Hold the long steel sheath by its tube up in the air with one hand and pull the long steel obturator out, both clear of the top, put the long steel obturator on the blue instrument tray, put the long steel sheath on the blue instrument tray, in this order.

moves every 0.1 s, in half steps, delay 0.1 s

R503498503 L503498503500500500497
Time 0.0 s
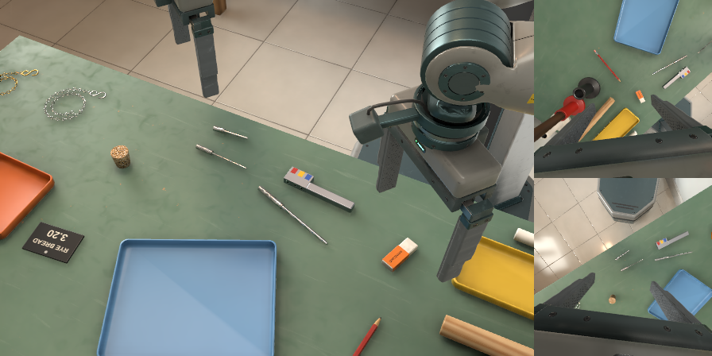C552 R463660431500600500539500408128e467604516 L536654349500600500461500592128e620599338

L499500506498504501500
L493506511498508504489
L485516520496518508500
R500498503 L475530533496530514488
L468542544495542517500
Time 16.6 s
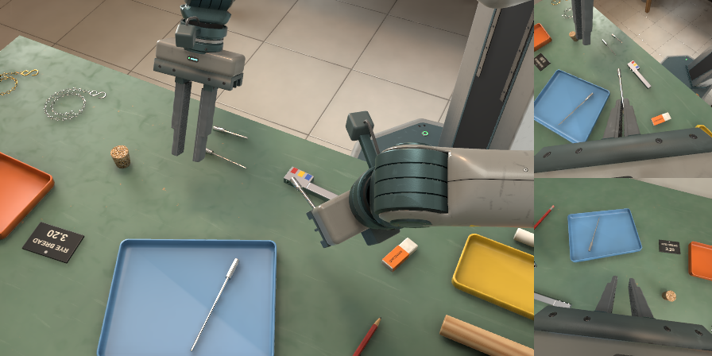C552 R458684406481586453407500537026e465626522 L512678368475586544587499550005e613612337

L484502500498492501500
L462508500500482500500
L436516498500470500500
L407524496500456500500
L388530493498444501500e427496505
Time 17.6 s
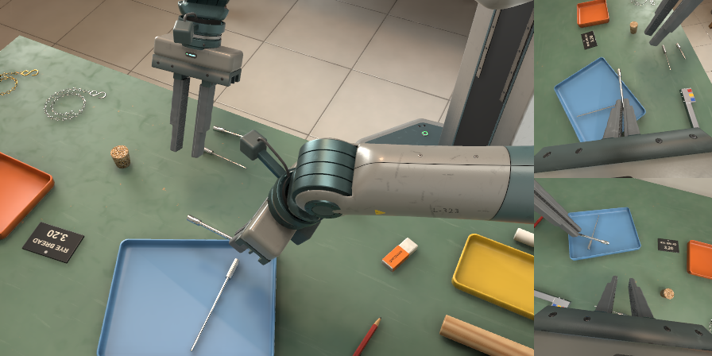C552 R458684407481587454407500537026e464626523 L475689365455587522543499590005e588612340

L407572496498454501500e402520528
L438572496497468503500e426522524
L466562499497482503500
L487540500
L497520500
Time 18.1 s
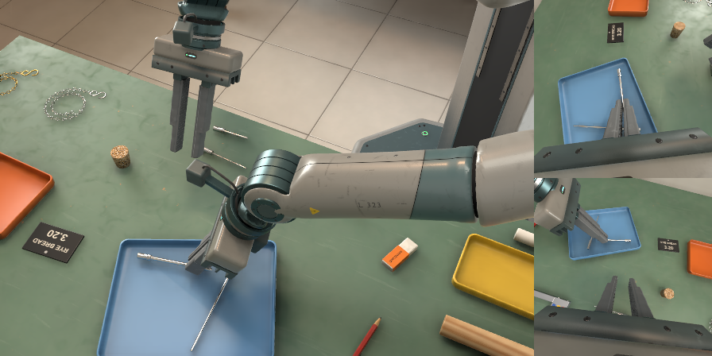C552 R458684407481587454407500537026e464626523 L461703365451586511521500598005e574616344

L501508502500498500500
L500502503500498500521
L501498504
L501498504500500500500
L503496503
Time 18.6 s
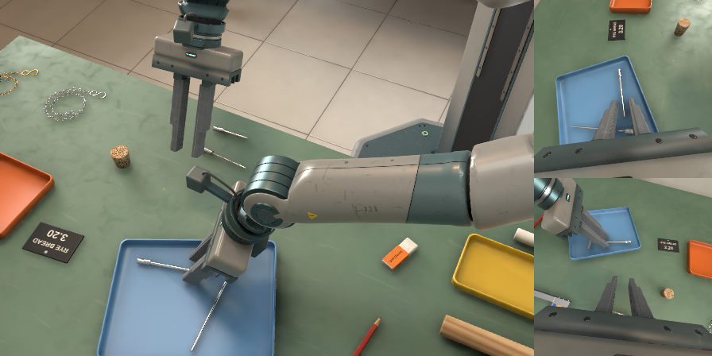C552 R458684407481587454407500537026e465626523 L461705365451586511520500598026e574617344

hold
hold
hold
L503484503
L504468505
L512434508
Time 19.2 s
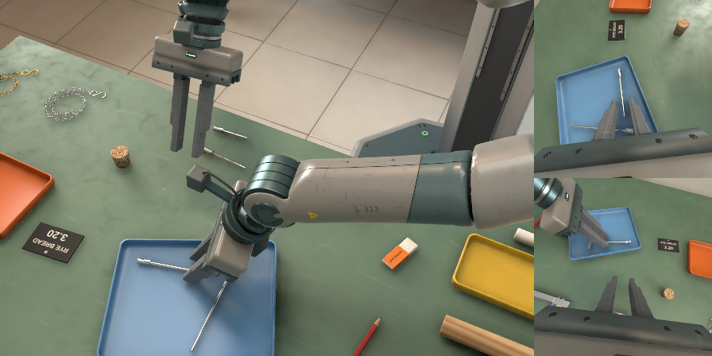C552 R458684407481587454407500537026e465626523 L462703365451586511521500598026e575616344

L524410514e525454493
L538394521
L550396529
L554406531
L550420529
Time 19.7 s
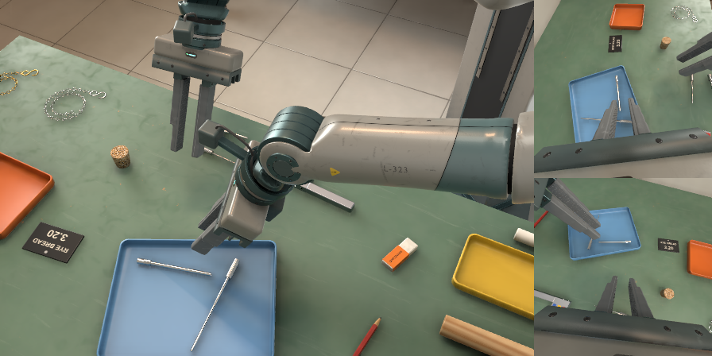C552 R458684407481587454407500537026e464626523 L469683369450586510520500598026e584606341

L539440523
L527460517
L516480510
hold
L503496503
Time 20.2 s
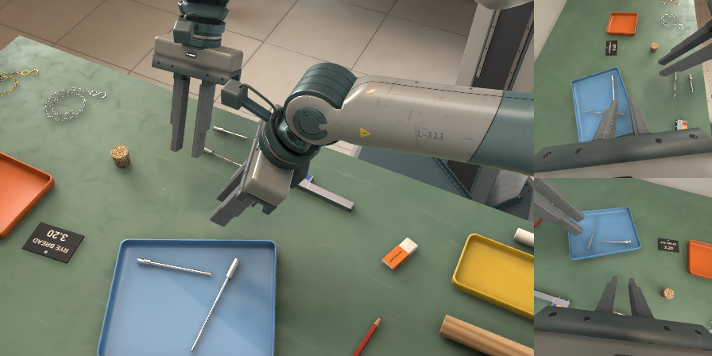C552 R458684407481587454407500537026e464626523 L475675371450586510520500598026e589603340

hold
hold
hold
hold
hold
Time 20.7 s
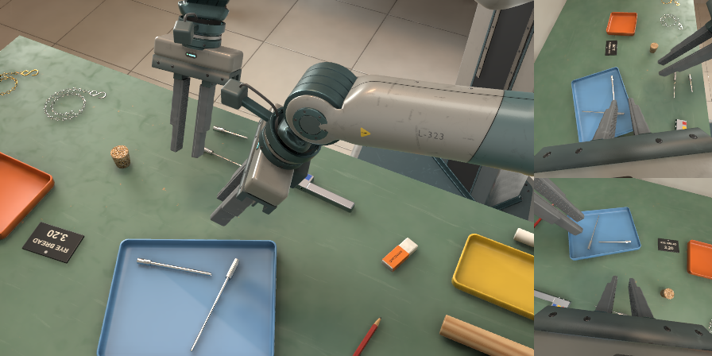C552 R458684407481587454407500537026e464626523 L475675371451586511521500598026e589603340

hold
hold
hold
hold
hold
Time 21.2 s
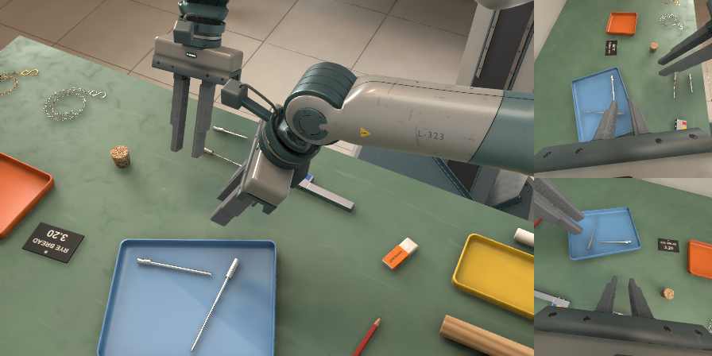C552 R458684407481587454407500537026e464626523 L475675371451586511521500598026e589603340

done
